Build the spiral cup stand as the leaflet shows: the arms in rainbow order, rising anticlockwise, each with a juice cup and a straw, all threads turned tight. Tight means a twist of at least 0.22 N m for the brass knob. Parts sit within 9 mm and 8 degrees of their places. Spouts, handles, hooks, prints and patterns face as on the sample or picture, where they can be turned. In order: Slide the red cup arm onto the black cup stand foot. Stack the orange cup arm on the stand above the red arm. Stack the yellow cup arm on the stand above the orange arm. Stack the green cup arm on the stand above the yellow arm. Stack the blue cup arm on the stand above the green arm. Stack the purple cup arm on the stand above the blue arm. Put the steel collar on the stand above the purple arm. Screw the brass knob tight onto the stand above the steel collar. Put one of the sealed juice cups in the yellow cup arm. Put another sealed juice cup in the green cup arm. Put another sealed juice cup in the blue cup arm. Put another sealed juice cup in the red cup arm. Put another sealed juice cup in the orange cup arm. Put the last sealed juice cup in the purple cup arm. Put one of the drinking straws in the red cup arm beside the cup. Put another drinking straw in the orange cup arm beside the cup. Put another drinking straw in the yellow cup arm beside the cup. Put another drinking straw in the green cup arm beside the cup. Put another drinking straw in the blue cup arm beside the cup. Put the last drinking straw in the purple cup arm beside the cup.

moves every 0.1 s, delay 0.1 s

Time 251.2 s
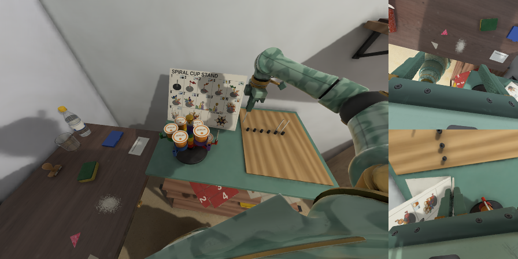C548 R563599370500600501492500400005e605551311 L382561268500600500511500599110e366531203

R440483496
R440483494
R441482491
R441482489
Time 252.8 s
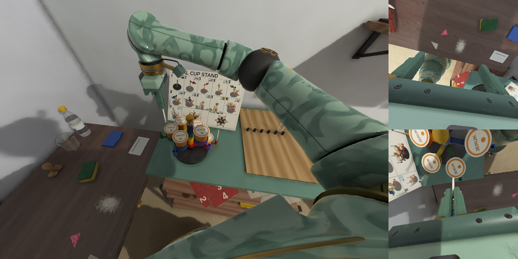C548 R472575347501600500492500400005e538535328 L382561268500600500511500599110e366531203

R491527493
R497522497
R500513499
hold
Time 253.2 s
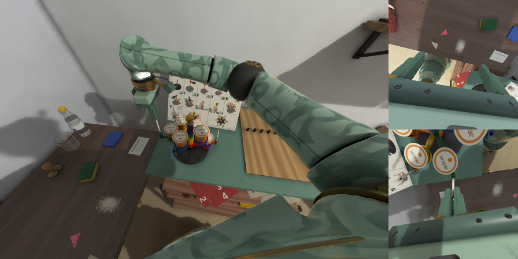C548 R464586342500600500492500400005e533541326 L382561268500600500511500599110e366531203

hold
R501499500
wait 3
R501499500
hold
hold
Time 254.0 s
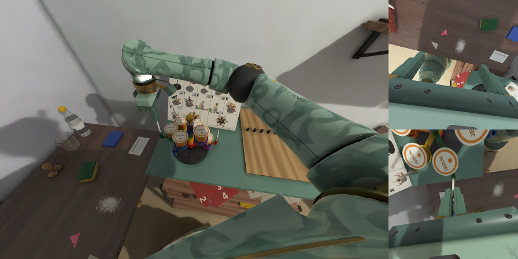C548 R464587342500600500492500400005e534542326 L382561268500600500511500599110e366531203

hold
R501501499
R500503499
R500505499
R500506499
R500506499
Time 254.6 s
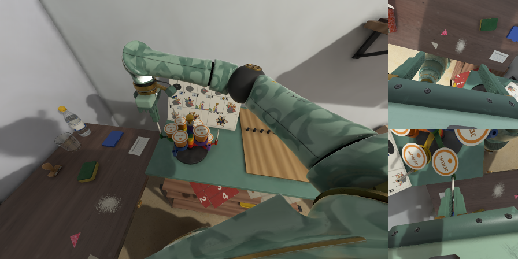C548 R464589342500600500492500400005e534543326 L382561268500600500511500599110e366531203

R500505500
R501505500
R501505500
R500506500
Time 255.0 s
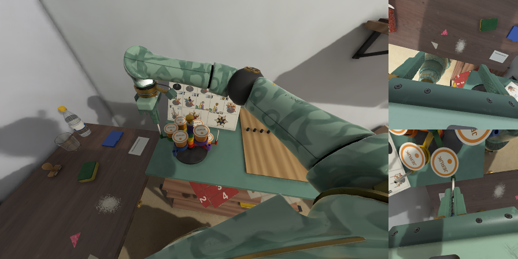C548 R464591342500600500492500400005e534544326 L382561268500600500511500599110e366531203

R500505499
R500505499
R501505500
R501504500
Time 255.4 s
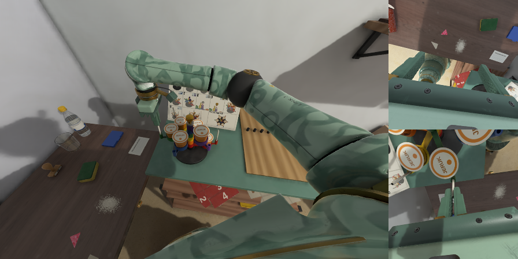C548 R464594342500600500492500400005e534546326 L382561268500600500511500599110e366531203

hold
R500500499
hold
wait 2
R500500500500500500513
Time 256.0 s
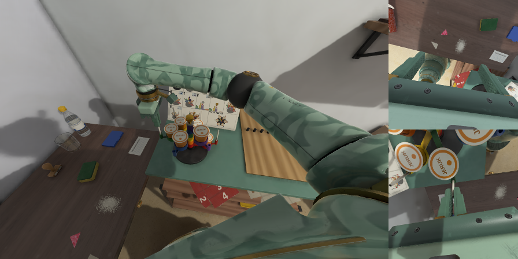C548 R464595342500600500492500400005e534547326 L382561268500600500511500599110e366531203

hold
hold
hold
R501487499
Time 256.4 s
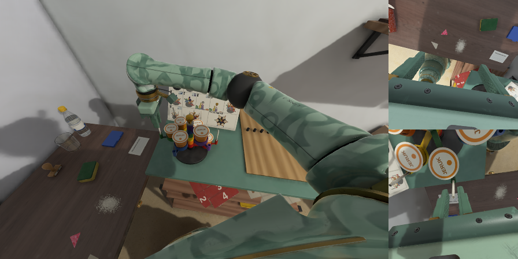C548 R464595342500600500492500400018e534547326 L382561268500600500511500599110e366531203

R502474500
R509460502
R520455504500501500500
R538464507500503500500
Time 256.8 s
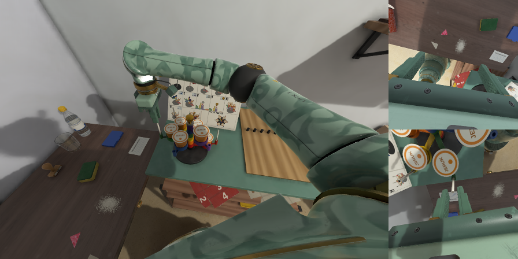C548 R465588342500600500492500400018e536541327 L382561268500600500511500599110e366531203

R553480510500504500500
R562497512499504500500e557503506
R563507512499504500500
R563512512499504499500
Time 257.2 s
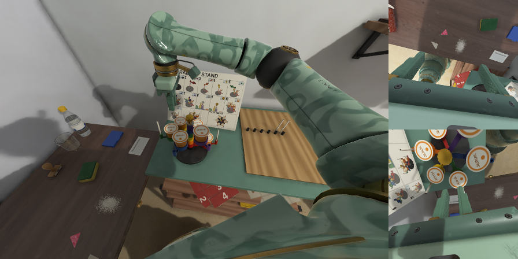C548 R485576346499600501487500401018e554535330 L382561268500600500511500599110e366531203

R562513512500504499500
R562514512500504499500
R563514512499504500500
R562513512499504500500e549512482
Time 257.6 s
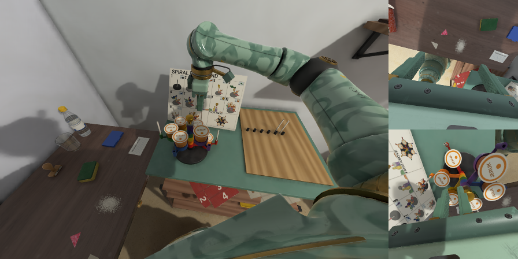C548 R511581351499600501482501402018e578540327 L382561268500600500511500599110e366531203

R562514512500504499500e544513480
R561514512500504499500
R561513511500504499500
R562513511500504500500
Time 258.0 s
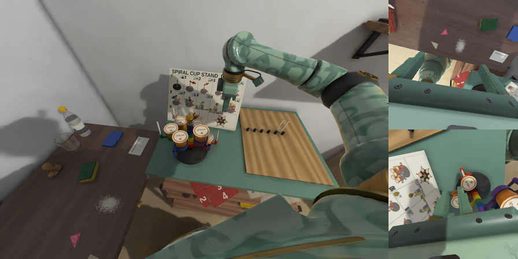C548 R536587356499600500476500403018e597544318 L382561268500600500511500599110e366531203

R562513512500504500500
R561513512500504499500
R561513512500504499500
R561513511500504500500
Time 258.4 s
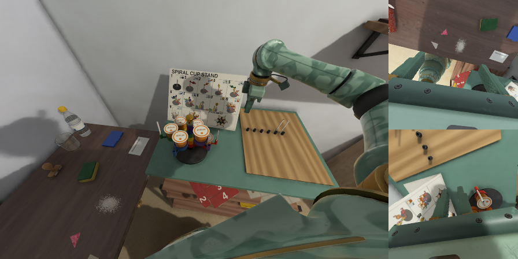C548 R562592361499600500470500405018e611545308 L382561268500600500511500599110e366531203

R561513511500505500503
R561513512501505499500
R561513512501504499500
R558513511500503500500
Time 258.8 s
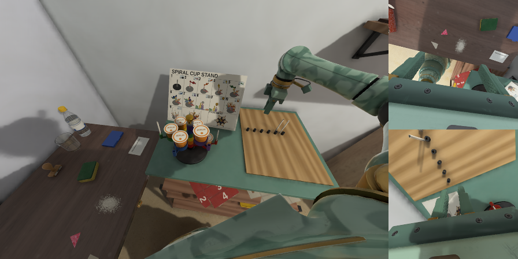C548 R588598365499600500464499407021e618545300 L382561268500600500511500599110e366531203

R554515510500503500500
R548518509501503499500
R540520508501503499500
R526521505
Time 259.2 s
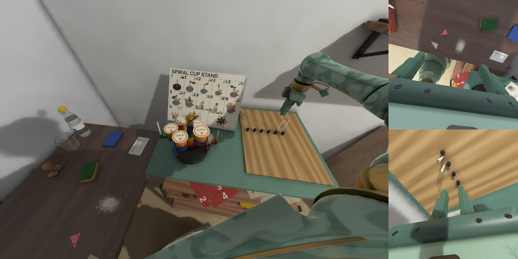C548 R611605369499600500460499408021e619546298 L382561268500600500511500599110e366531203

R513520503
R503512501
R500504500
hold
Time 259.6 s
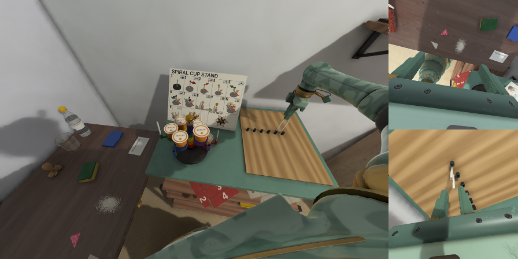C548 R618612371499600500459500409021e618548299 L382561268500600500511500599110e366531203

R499499500500501500500
hold
R500500500
R500501500
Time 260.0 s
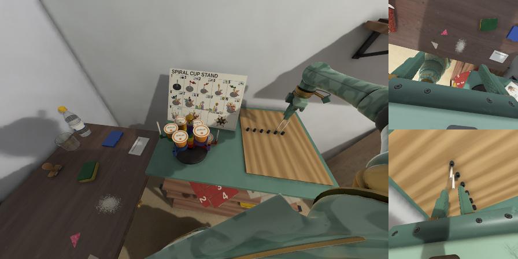C548 R618612371499600500458500409021e618548299 L382561268500600500511500599110e366531203

R500508500
R499516500
R499520500
R499519500
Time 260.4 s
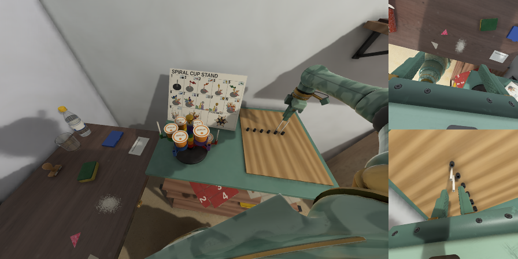C548 R618616371499600500458500409021e617550300 L382561268500600500511500599110e366531203

R500511499
hold
hold
R500499500500500500489
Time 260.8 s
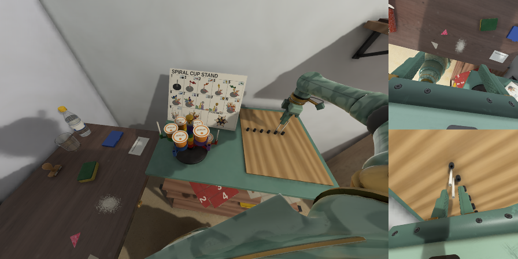C548 R618621371499600500458500409021e617552300 L382561268500600500511500599110e366531203

hold
R500500500
hold
hold
hold
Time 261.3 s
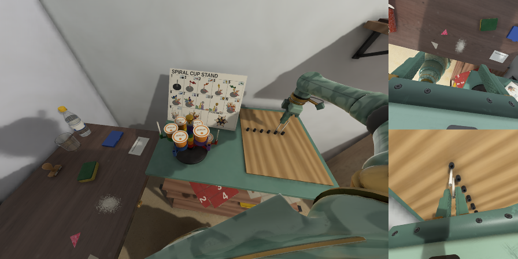C548 R618621371499600500458500409010e617552300 L382561268500600500511500599110e366531203

hold
R500499500500500500503
hold
R500499500500500500495
R500500499
hold
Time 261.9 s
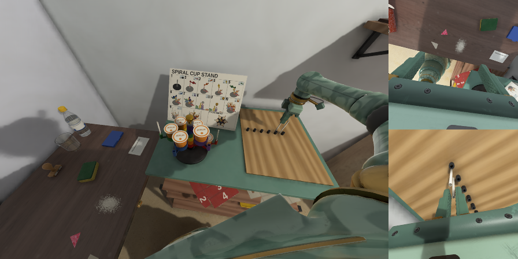C548 R618621371499600500458500409006e616552300 L382561268500600500511500599110e366531203

hold
hold
R500499500500500500508
hold
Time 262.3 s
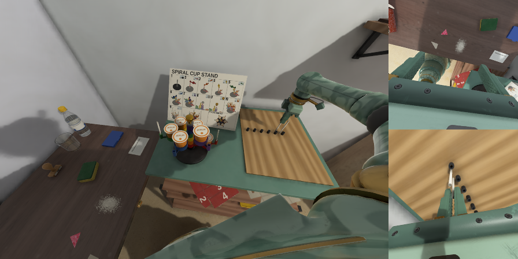C548 R618621371499600500458500409006e617552300 L382561268500600500511500599110e366531203

hold
hold
hold
hold
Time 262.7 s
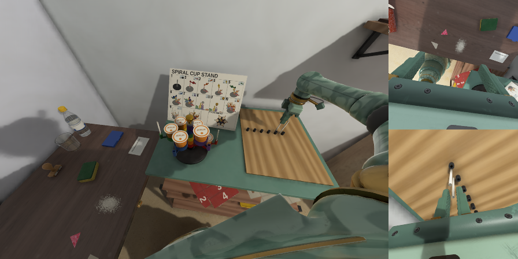C548 R618621371499600500458500409014e617552300 L382561268500600500511500599110e366531203

hold
hold
hold
R499500499
